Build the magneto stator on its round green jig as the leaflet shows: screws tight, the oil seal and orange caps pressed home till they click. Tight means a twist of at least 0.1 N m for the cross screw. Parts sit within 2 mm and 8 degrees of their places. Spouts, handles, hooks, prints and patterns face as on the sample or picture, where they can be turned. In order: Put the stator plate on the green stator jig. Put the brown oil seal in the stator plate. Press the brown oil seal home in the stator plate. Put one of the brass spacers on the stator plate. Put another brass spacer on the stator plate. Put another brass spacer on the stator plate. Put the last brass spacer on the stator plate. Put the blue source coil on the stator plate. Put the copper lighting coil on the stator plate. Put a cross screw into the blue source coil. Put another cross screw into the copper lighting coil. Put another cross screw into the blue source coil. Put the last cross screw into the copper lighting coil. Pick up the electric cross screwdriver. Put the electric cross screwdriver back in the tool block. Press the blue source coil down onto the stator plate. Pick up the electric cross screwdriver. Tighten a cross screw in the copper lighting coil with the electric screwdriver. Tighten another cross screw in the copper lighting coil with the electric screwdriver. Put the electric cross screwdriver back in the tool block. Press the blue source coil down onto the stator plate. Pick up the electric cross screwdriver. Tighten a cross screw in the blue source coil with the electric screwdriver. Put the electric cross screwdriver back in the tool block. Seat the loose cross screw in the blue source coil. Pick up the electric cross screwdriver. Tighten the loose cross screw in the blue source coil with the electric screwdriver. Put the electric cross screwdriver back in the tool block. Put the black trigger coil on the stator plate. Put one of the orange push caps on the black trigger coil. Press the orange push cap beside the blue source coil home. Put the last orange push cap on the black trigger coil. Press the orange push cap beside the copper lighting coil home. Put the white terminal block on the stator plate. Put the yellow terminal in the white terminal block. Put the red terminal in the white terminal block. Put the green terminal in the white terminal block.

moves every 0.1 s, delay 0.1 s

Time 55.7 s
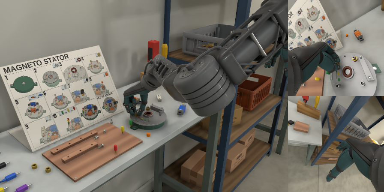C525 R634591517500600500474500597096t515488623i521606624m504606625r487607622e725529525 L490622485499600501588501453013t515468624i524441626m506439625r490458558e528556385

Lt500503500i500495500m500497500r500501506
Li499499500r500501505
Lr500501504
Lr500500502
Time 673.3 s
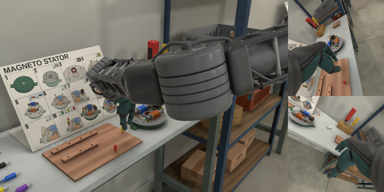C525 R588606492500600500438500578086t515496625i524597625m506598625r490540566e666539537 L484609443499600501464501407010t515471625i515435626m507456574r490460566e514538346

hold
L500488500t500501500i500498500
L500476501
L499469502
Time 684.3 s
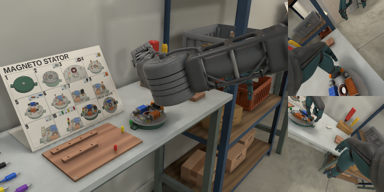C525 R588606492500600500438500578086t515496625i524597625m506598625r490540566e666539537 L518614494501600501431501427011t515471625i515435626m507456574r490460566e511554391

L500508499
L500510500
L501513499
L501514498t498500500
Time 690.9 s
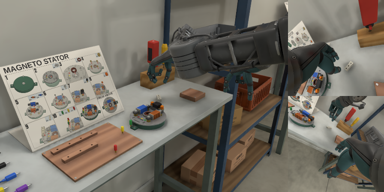C525 R588606492500600500438500578086t515496625i524597625m506598625r490540566e666539537 L515608530502600500599498485027t515474625i524432626m506432625r490460566e533554436

L499513510500484500500
L499520508500487501500
L500526504500492501500
L500528501
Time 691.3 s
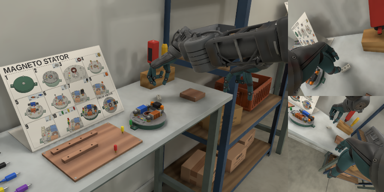C525 R588606492500600500438500578086t515496625i524597625m506598625r490540566e666539537 L515614534502600500600498507027t515474625i524432626m506432625r490460566e545554445

L500527500e511504504
L500523500e508502504
L499513500e504501502
L500505500
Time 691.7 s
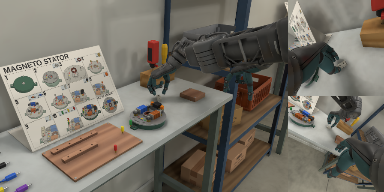C525 R588606492500600500438500578086t515496625i524597625m506598625r490540566e666539537 L515625534502600500600498508027t515474625i524432626m506432625r490460566e548556447

hold
hold
hold
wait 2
L500503500
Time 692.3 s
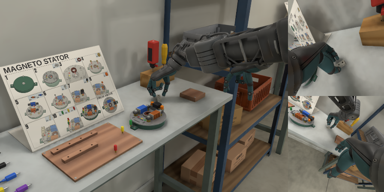C525 R588606492500600500438500578086t515496625i524597625m506598625r490540566e666539537 L515626534502600500600498508027t515474625i524432626m506432625r490460566e549556447

L500507501
L500509501
L501507500
L500504500
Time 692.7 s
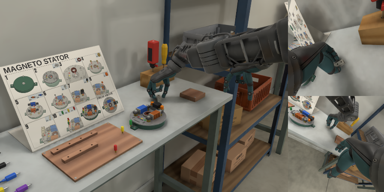C525 R588606492500600500438500578086t515496625i524597625m506598625r490540566e666539537 L515629534502600500600498508027t515474625i524432626m506432625r490460566e551556448

hold
hold
hold
Lt500494500i500506500m500505500
hold
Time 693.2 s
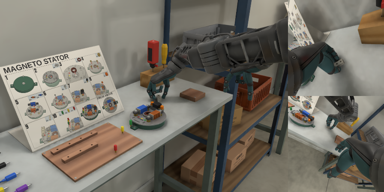C525 R588606492500600500438500578086t515496625i524597625m506598625r490540566e666539537 L515629534502600500600498508026t515474625i524432626m506432625r490460566e551556448

Lt500494500i500506500
Lt500495500i500506500m500505500
Lt500495500i500506500
Lt500500499i500502499m500505500
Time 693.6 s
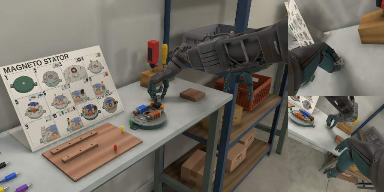C525 R588606492500600500438500578086t515496625i524597625m506598625r490540566e666539537 L515629534502600500600498508014t515467625i524439626m506438625r490460566e551556448

Lt501495498i499503498m500501499
Lt501491497i499504498r500500497
Li499503499
Lt501492498m500502499r500500497
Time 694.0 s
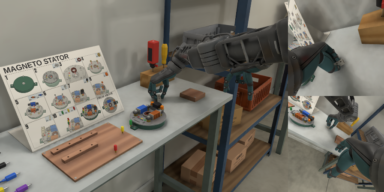C525 R588606492500600500438500578086t515496625i524597625m506598625r490540566e666539537 L515629534502600500600498508013t514467624i524440625m506438625r490460564e551556448

Lr500500497
hold
hold
L500488500t502494499i500504499r500499498
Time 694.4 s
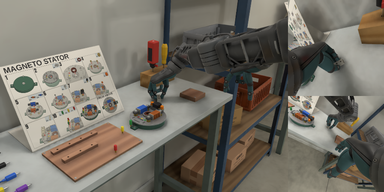C525 R588606492500600500438500578086t515496625i524597625m506598625r490540566e666539537 L515629534502600500600498508012t514466624i523440625m506438625r490460561e551556448

L500476499
L499468498501501500500e475488490
L498467497500504500500
L496472492500510500500
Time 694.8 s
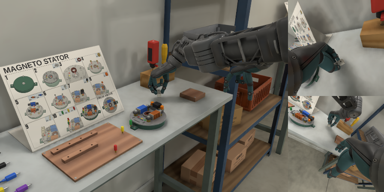C525 R588606492500600500438500578086t515496625i524597625m506598625r490540566e666539537 L515618533501600501600499506013t515467625i524440626m506438625r490459559e542552444

L495479487500515499500
L494488483499518499500
L495493483500519500500
L495497484500519500500
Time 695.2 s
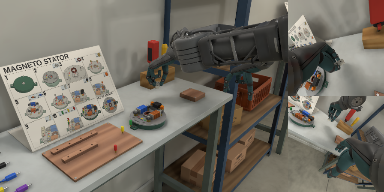C525 R587606492500600500438500578086t515496625i524597625m506598625r490540566e666539537 L512610528501600500599499484013t515467625i524440626m506438625r490459559e528552431

L494499484500519499500
L494500484500519499500
L494500484500518500500
L495500484500518500500e483495472
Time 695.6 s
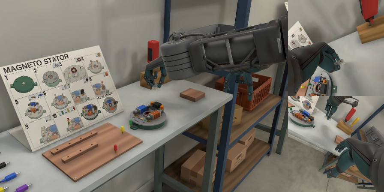C525 R588606492500600500438500578086t515496625i524597625m506598625r490540566e666539537 L510609521501600501590499457013t515467625i524440626m506438625r490459559e519552418

L494501485500519500500
L494500485500519500500
L494500484500518499500
L494500484500518499500
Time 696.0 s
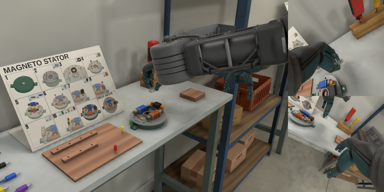C525 R588606492500600500438500578086t515496625i524597625m506598625r490540566e666539537 L508609515500600501575500434013t515467625i524440626m506438625r490459559e513550406

L493500484500518500500
L494500484500519500500
L494500484500519500500
L494500485500519499500
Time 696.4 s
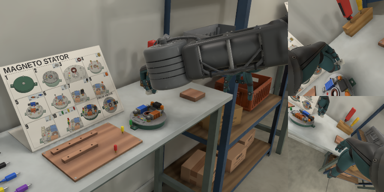C525 R588606492500600500438500578086t515496625i524597625m506598625r490540566e666539537 L505609508500600501554500416013t515467625i524440626m506438625r490459559e510548396

L494500485500518499500
L494500484500518500500e496492482
L494500484500519500500e496490483
L494500484500519500500
